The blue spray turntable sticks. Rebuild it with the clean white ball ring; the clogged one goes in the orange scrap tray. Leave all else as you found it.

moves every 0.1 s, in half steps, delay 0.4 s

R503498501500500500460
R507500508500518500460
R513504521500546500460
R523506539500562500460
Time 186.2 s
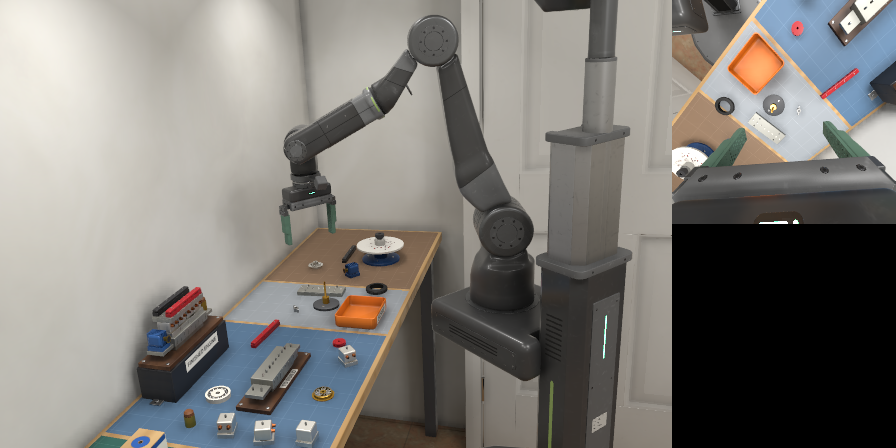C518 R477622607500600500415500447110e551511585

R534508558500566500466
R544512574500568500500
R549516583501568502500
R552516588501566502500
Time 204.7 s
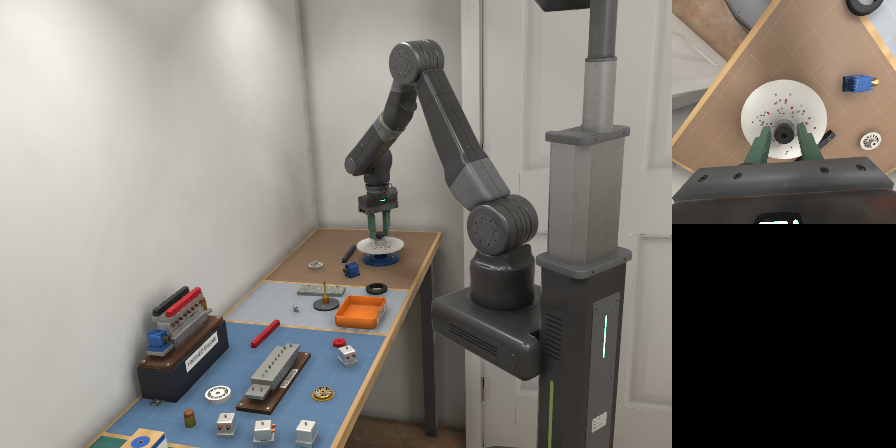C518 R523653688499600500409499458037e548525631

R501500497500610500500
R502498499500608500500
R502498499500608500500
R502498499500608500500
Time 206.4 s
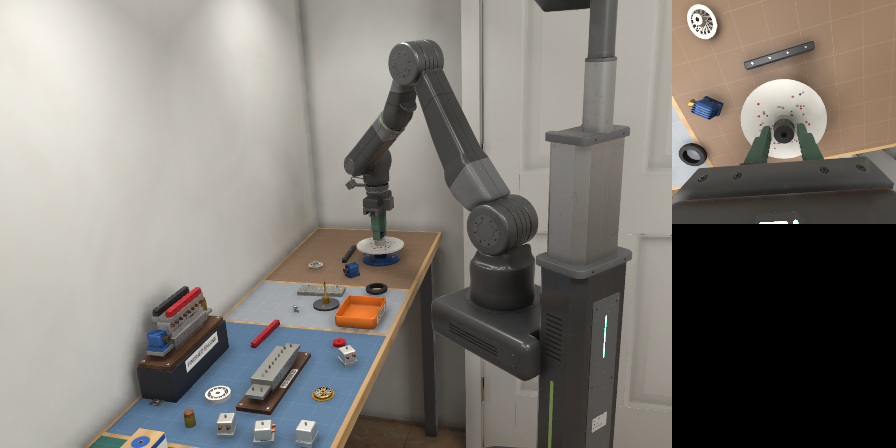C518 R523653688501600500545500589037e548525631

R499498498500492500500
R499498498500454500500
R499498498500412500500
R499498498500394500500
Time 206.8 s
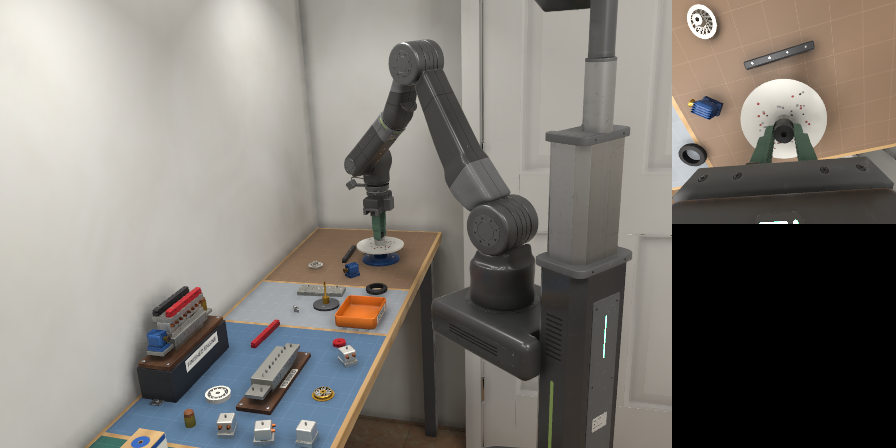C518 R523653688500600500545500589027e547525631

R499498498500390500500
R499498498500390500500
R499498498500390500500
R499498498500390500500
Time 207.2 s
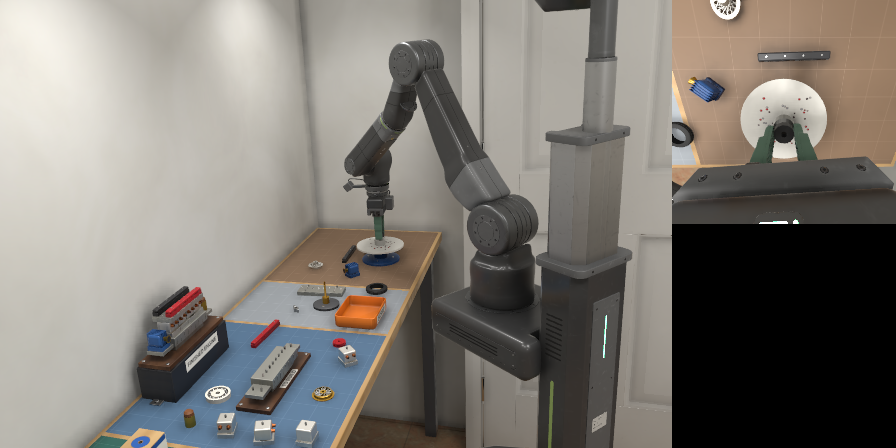C518 R523653688500600501513499599027e547525631

R501498497500390500500
R501498496499390498500
R501498496499390498500
R501498496499390498500
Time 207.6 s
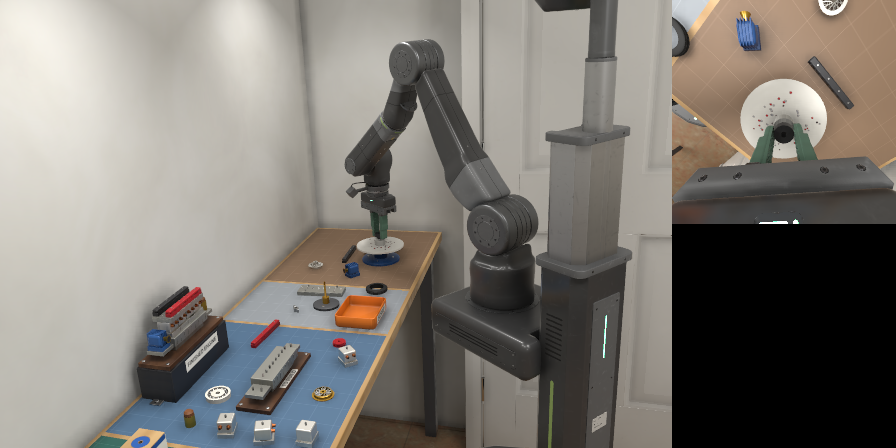C518 R523653688500600501435499576027e548525631

R501498496499390498500
R501498496500390500500
R501498497500392500500
R503498497499392498500
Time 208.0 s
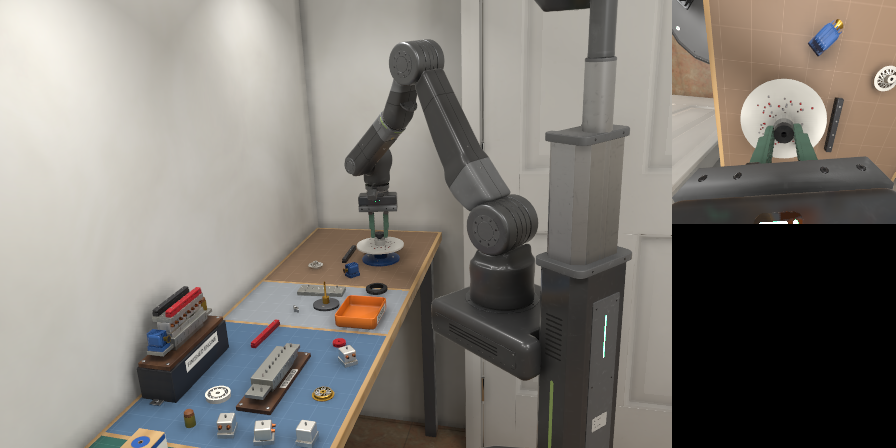C518 R523653688499600500400499503027e548525631

R503498497502390499500
R503498497502390499500
R503498497502392499500
R503498497502392499500
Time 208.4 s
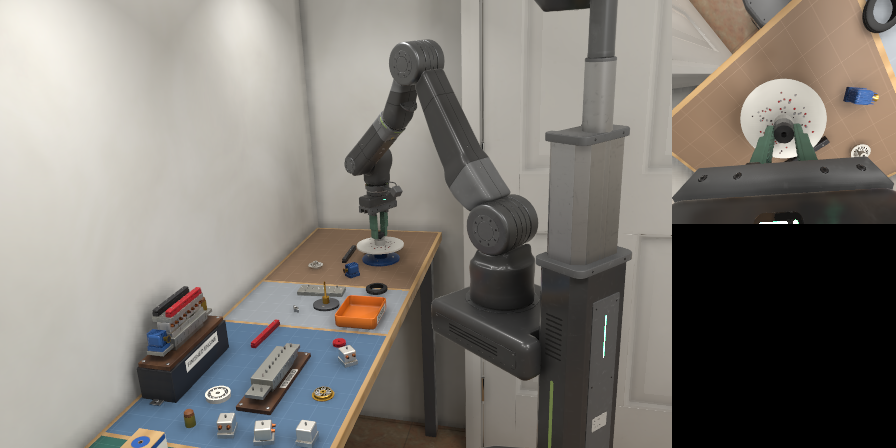C518 R522653688499600499431499428027e548525631

R503498497502390499500
R504498499500390500500
R502498499500392500500
R502498499502392499500
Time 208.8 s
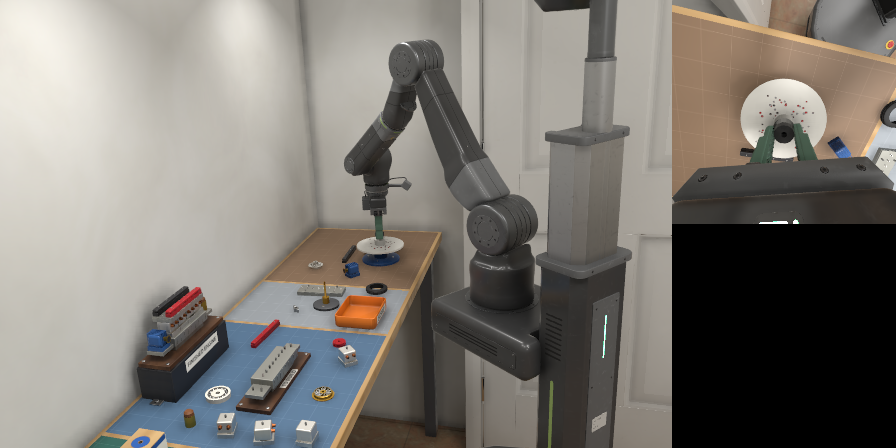C518 R522653688499600499507499400027e548525631

R502498499503392501500
R502498499501392502500
R502498499500398500500
R502498499500436500500
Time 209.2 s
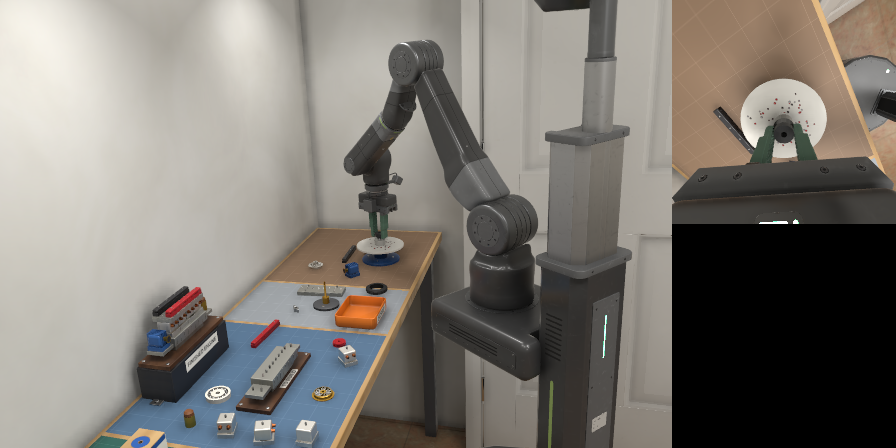C518 R522653687500600499579499439027e547525631

R502498499501478502500
hold
hold
R502498499500500500510
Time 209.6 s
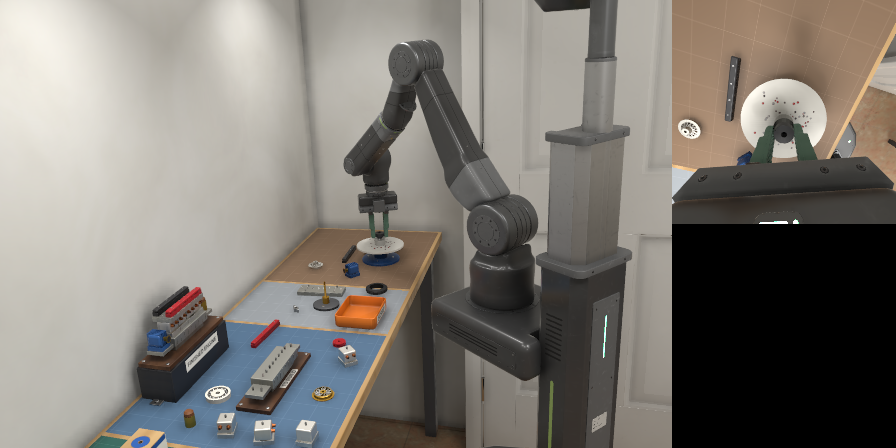C518 R523653687501600500600499506027e547525631

hold
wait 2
R499498498501508502500
R499498498500548500500
R502498499500588500500
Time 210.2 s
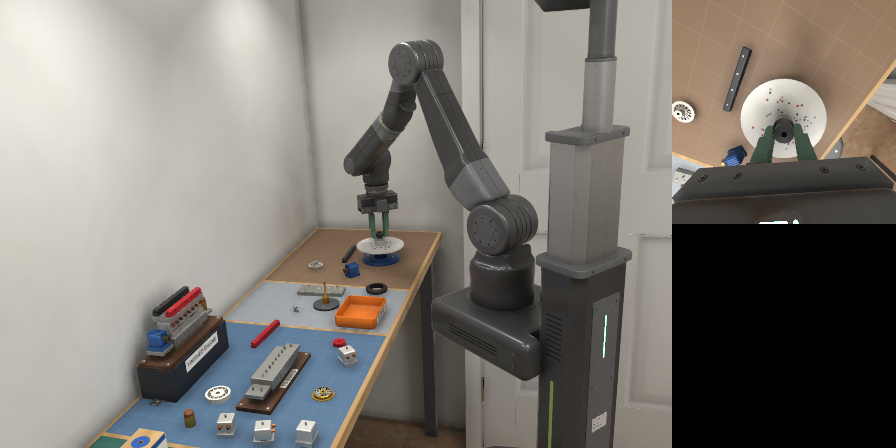C518 R523653687501600500597499525027e547525631

R502500499500604500500
R501500497500608500500
R499498498500608500500
R499498498500608500500
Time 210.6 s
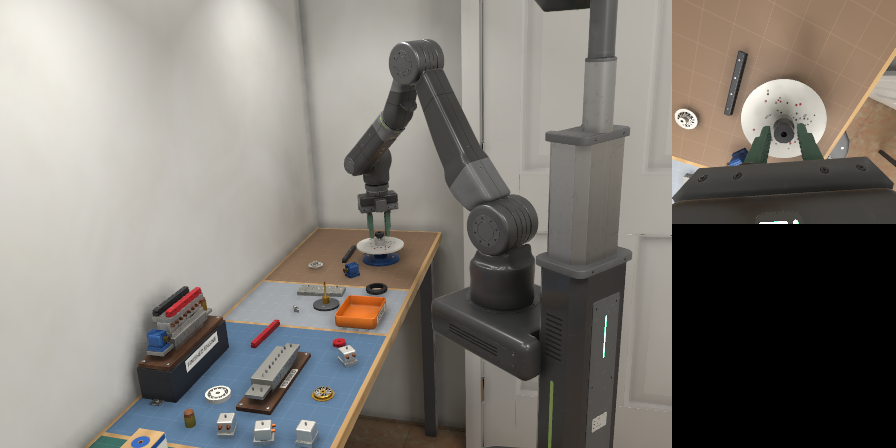C518 R523652687501600500600499509037e548525631

R502498499500610500500
R502500499500610500500
R501500497500608500500
R501498497500608500500
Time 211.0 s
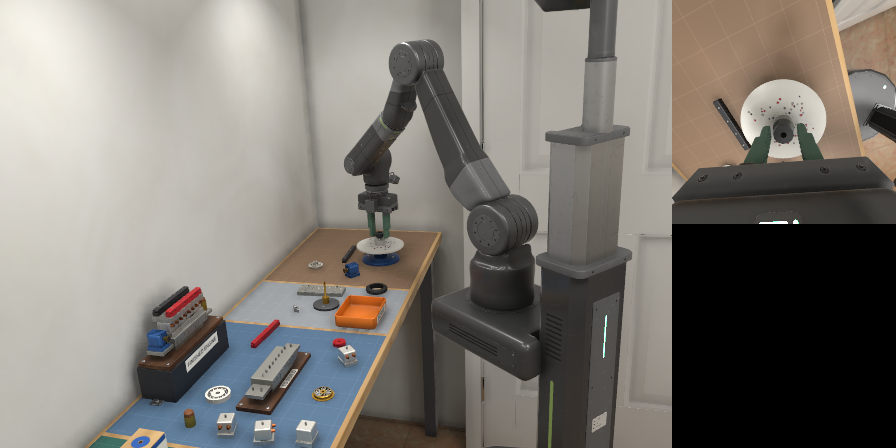C518 R523652687500600500575499434037e548525631

R500498500500608500500
R500498500500608500500
R501498497500608500500
R501498497500608500500
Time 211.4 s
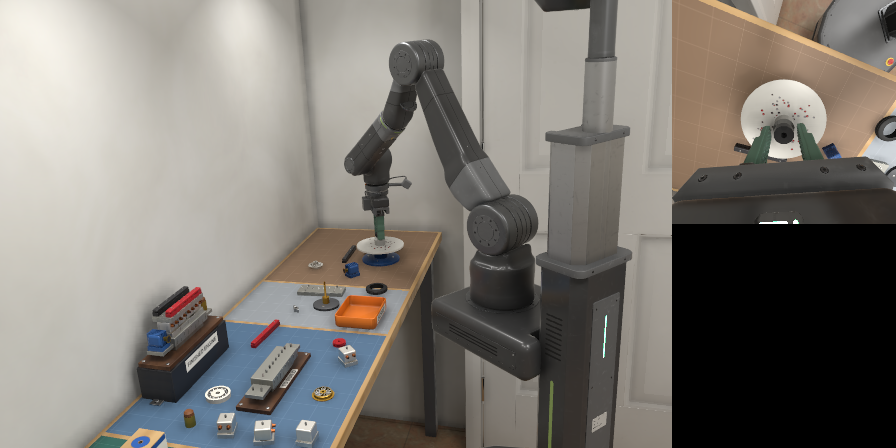C518 R523652688500600499511499401037e548525631

R502500499500608500500
R502500499500610500500
R501498497500610500500
R499498498500600500500
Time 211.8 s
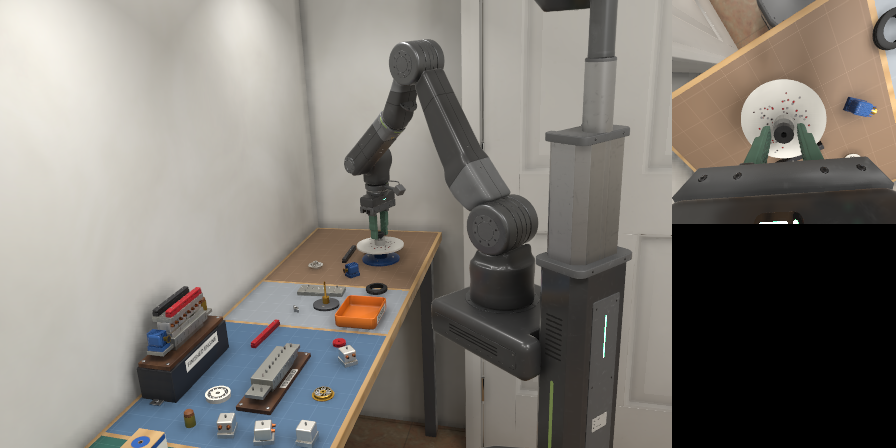C518 R523652687500600500427500432037e548525631

R500498500500562500500
hold
hold
R501500497500500500500
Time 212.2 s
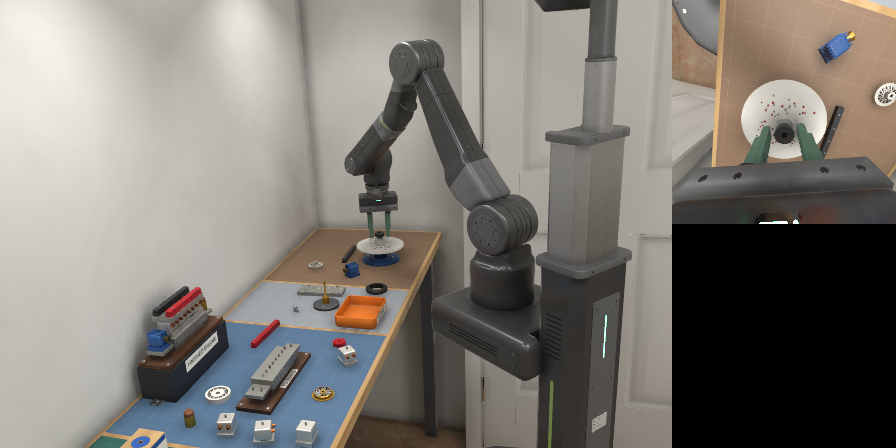C518 R523652687500600500400500509037e548525631

hold
hold
R502498499500500500463
hold
hold
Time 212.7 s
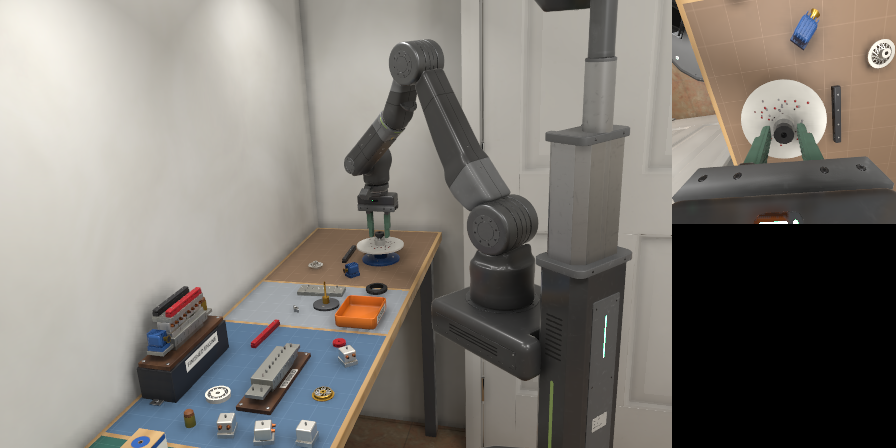C518 R523652688500600500407500536037e548525631

hold
hold
hold
R501498497501492502500
R501498497501454502500
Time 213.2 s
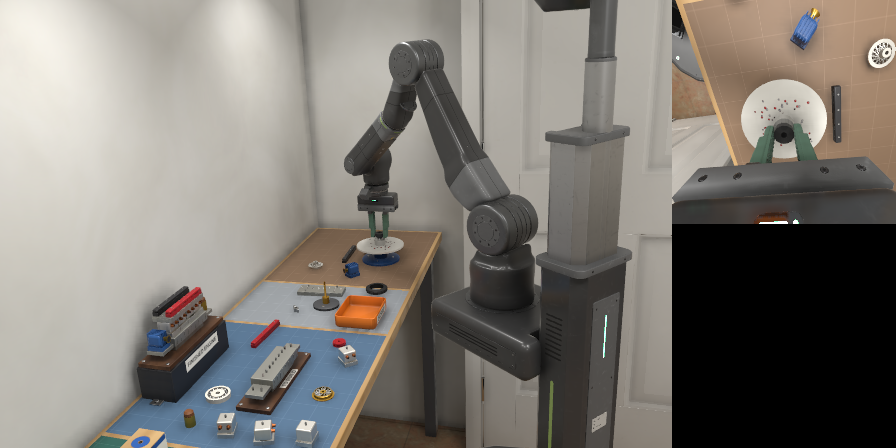C518 R523652688500600500407500536027e548525631

R501498497500412500500
R501498497500394500500
R501498497501392502500
R501498497500392500500
R501498497500392500500
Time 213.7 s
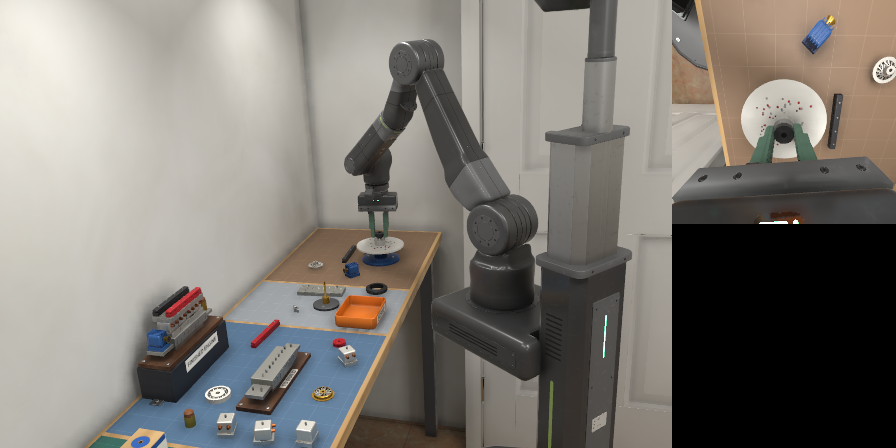C518 R523652688500600500401500512027e548525631

R501498497498392501500
R501500497498390501500
R501500497500390500500
R501500497500392500500
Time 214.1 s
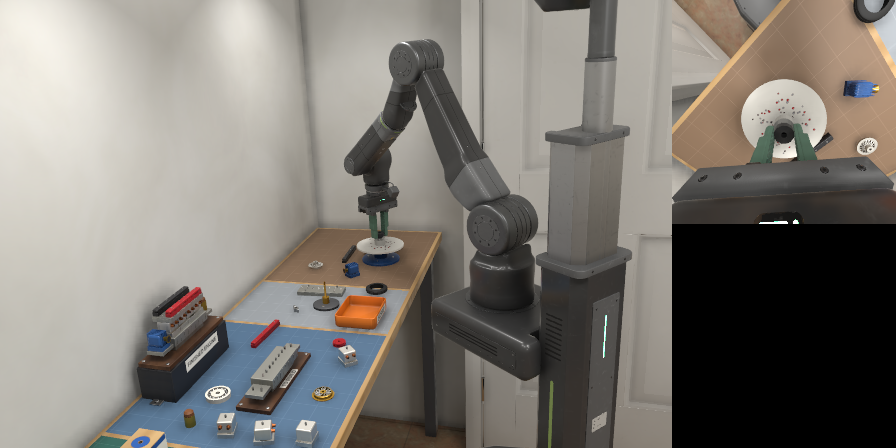C518 R523652688500600500424500435027e548525631

R501498497498392501500
R501498497498392501500
R501498497500392500500
R501496497500390500500
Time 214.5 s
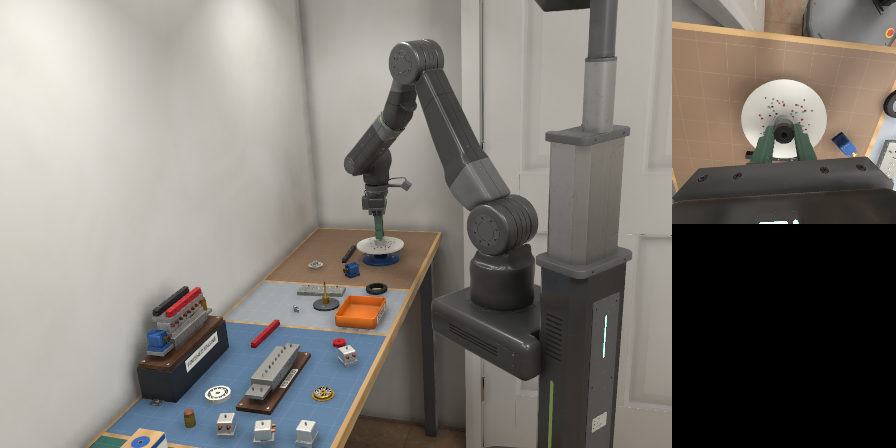C518 R523652688500600500497500400027e548525631

R502496499500390500500
R502496499500392500500
R501496497500392500500
R501496497500400500500
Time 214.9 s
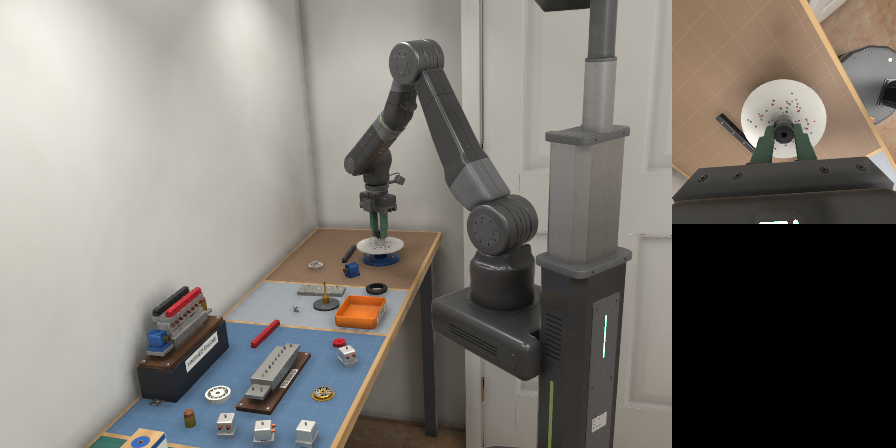C518 R523652687500600500564500423027e548525631

R500498500500438500500
R500498500500478500500
hold
hold
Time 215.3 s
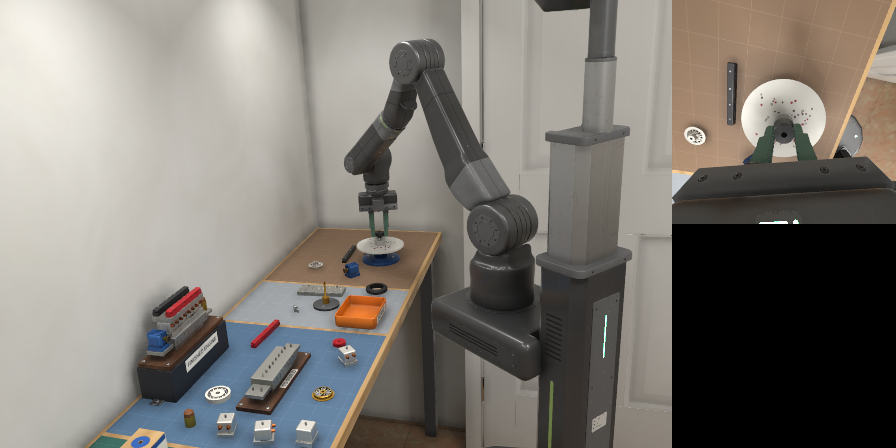C518 R523652687500600500600500506027e548525630

R501496497
R501490497
R502486499
R501482497500504500500
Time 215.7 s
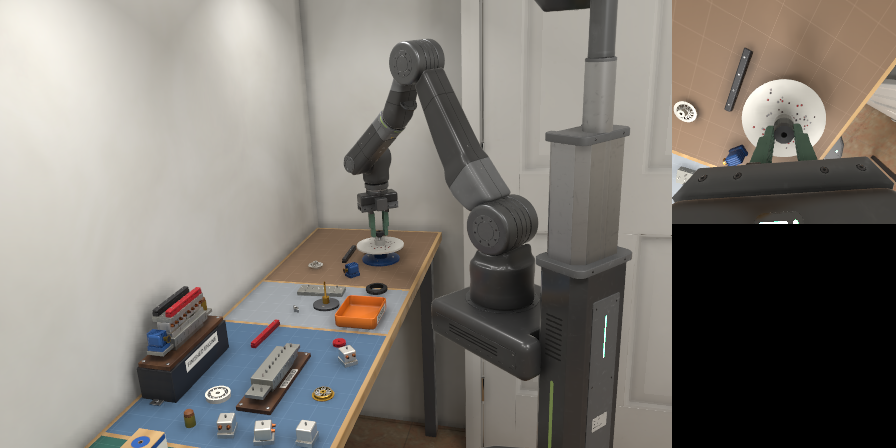C518 R523652688500600500597500525027e548525630

R504478486500524500500
R504478469500546500500
R508484447500556500500
R511492427500556500500
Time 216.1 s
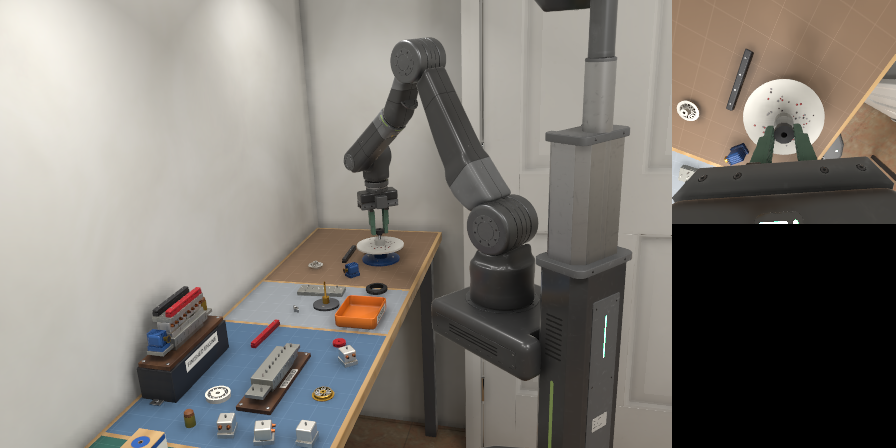C518 R523649688500600500597500524027e549524629

R514496415500556500500
R515502413500558500500
R513520418498558501500
R510540429498556501500
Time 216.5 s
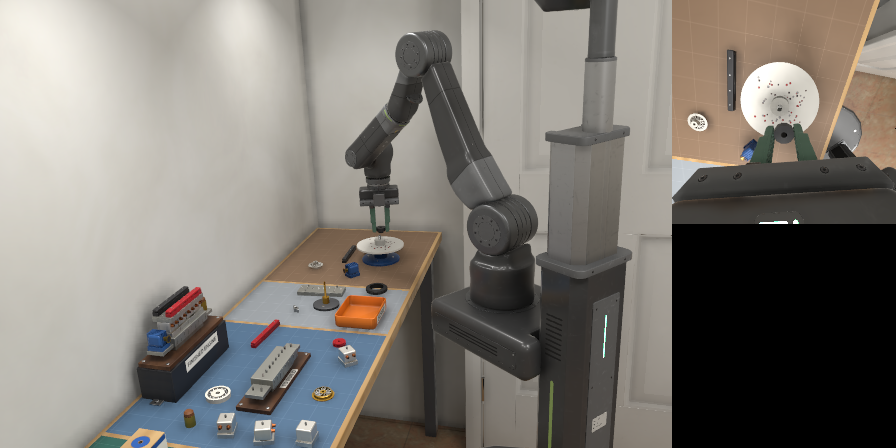C518 R523646681500600500600500495027e551520624

R507562458500556500500
R504576482500558500500
R501570496500558500500
R500554500500552500500
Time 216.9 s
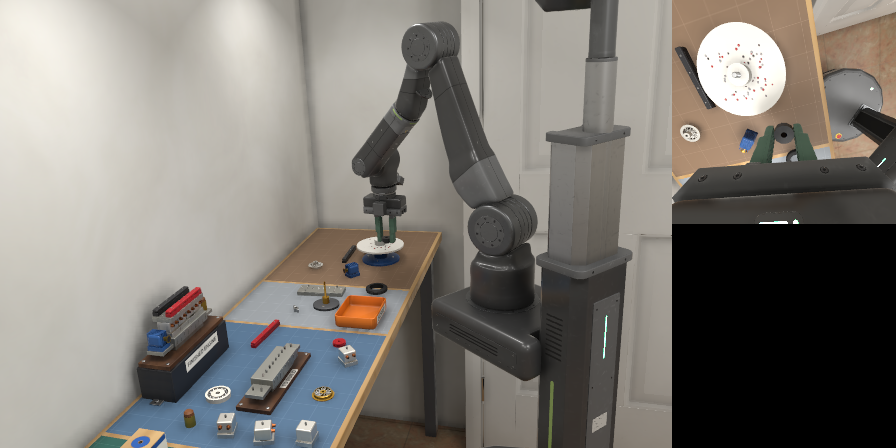C518 R526649661500600500586500448027e554515614

R502538499500532500500
R502526499
R502516499
R502510499
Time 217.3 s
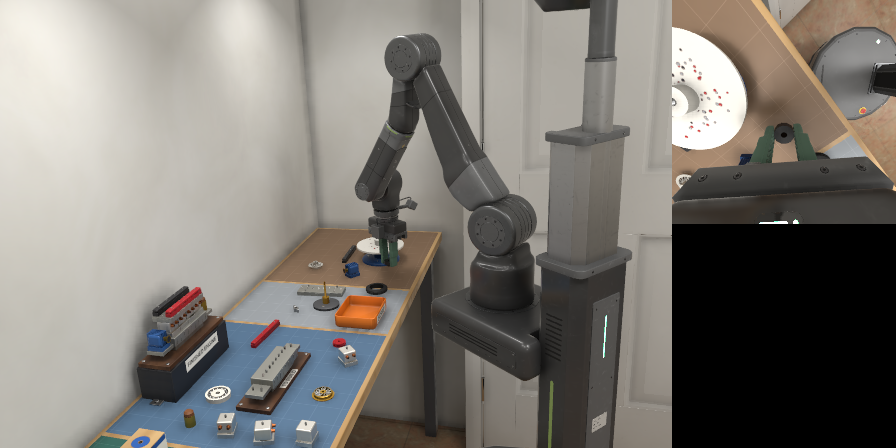C518 R527664657500600500556500417027e544521619

hold
hold
hold
hold
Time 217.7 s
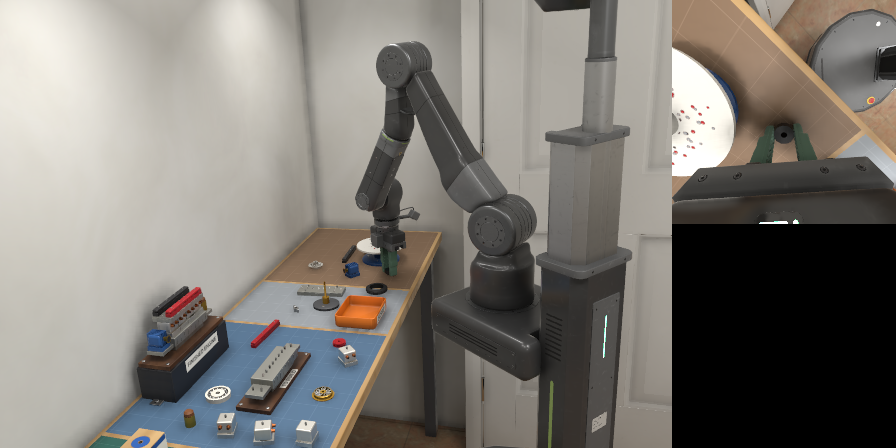C518 R527669657501600500548500412027e540525624

R501500497500500500517
hold
hold
R502500499
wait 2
R500494500
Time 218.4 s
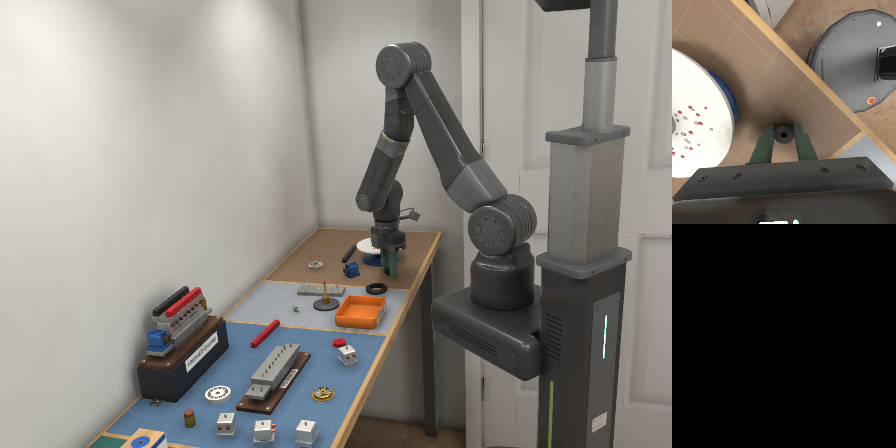C518 R527670657500600500548500412028e539525624

R502488499
R502478499
R501468497
R499458498
R502450499
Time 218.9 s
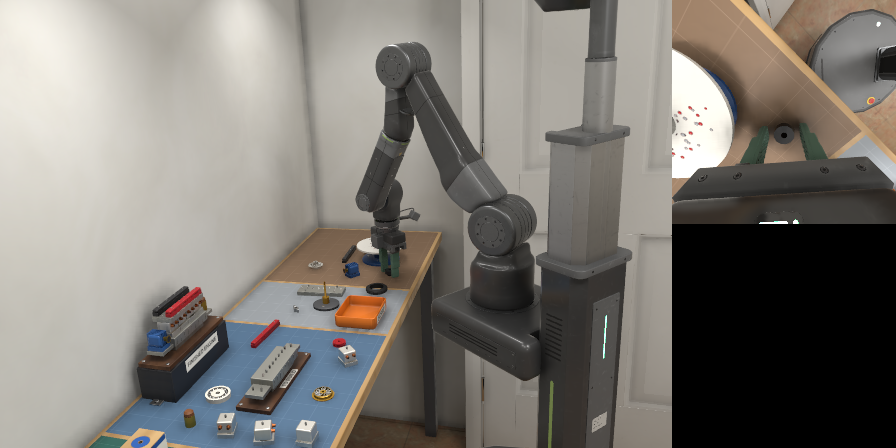C518 R527670657501600500548500412044e540525624

R502438506500522500500
R499428515500558500500
R496434537500582500500
R490454571500590500500
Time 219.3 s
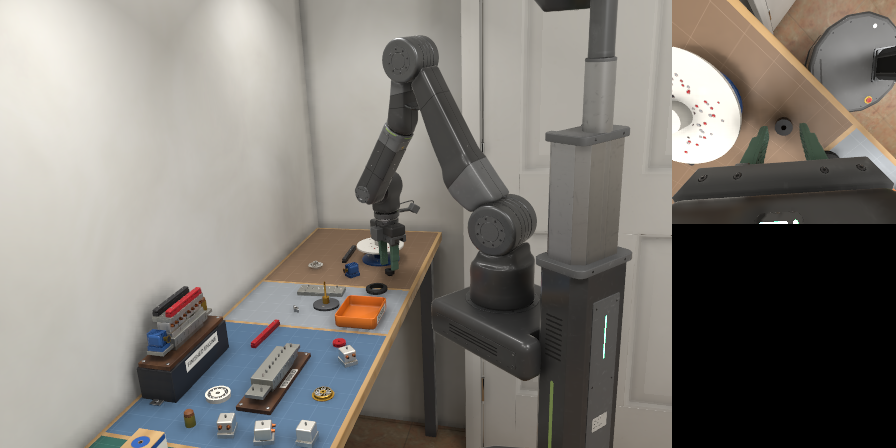C518 R527664657501600500548500412044e544521620

R487476595500590500500
R486494604500590500500
R489510592500590500500
R491524568502590499500
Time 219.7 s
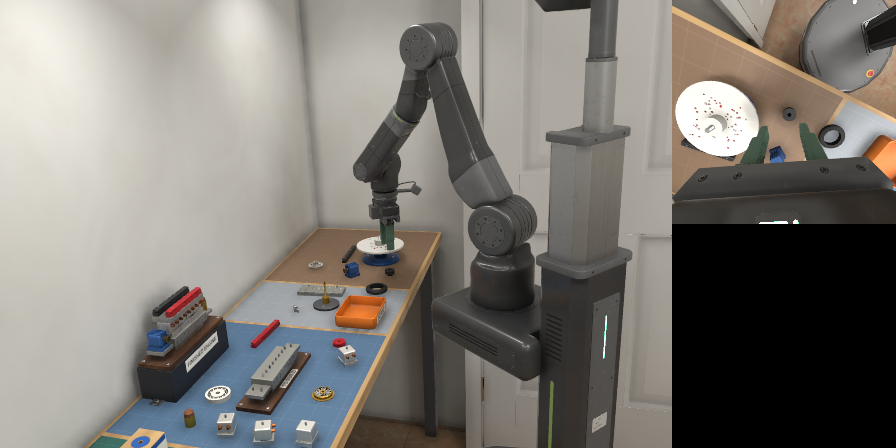C518 R527650659500600500520500402044e553515614

R494532538502570499500
R498534513501534502500
R501532502
R501526497
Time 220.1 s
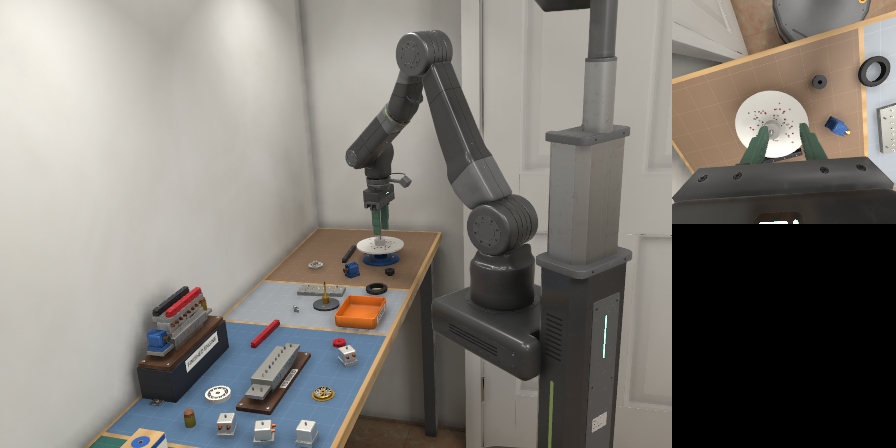C518 R524646680500600499453500412044e551521625

R501520497502498499500
R501512497
R501506497
hold
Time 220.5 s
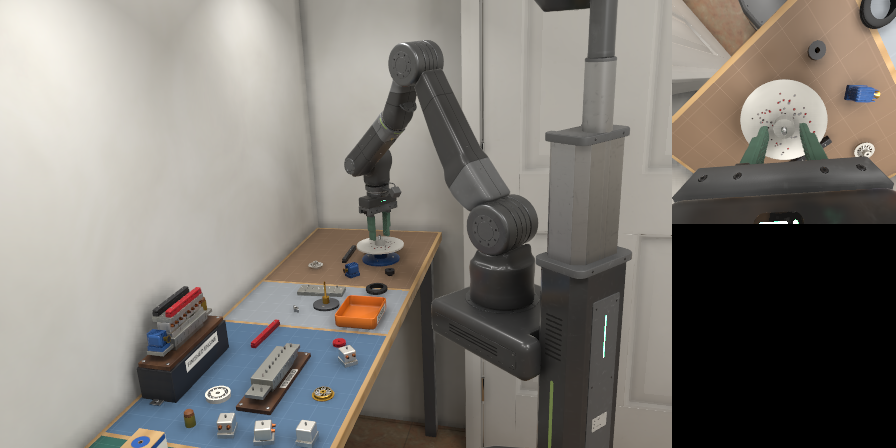C518 R523654688500600499421499438044e547526632

hold
hold
R500498500500500500460
R500498500500500500460
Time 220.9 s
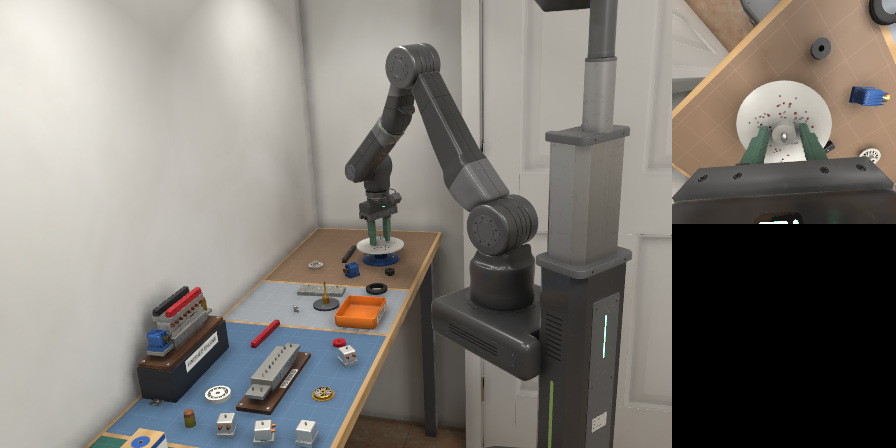C518 R523657687500600500422500438044e546527633

R501500497500500500460
hold
hold
R502498499500500500490
R502494499500500500490
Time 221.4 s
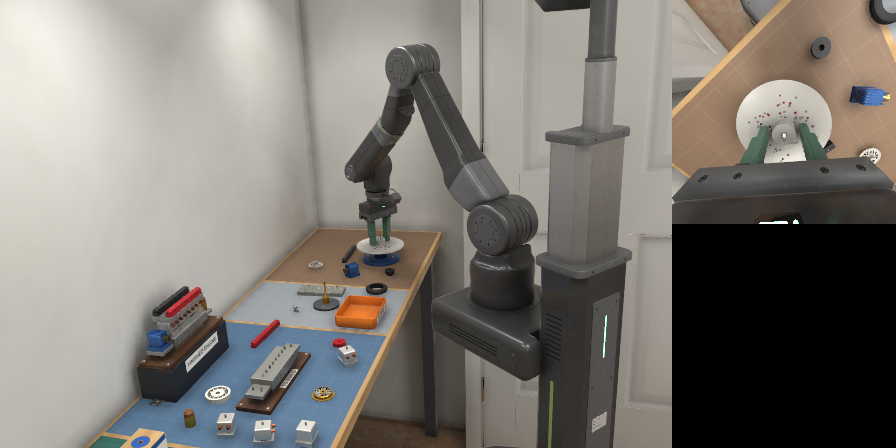C518 R523657688500600500422500438044e546527633

R502488499500500500490
R499480498
R499472498
R500464500
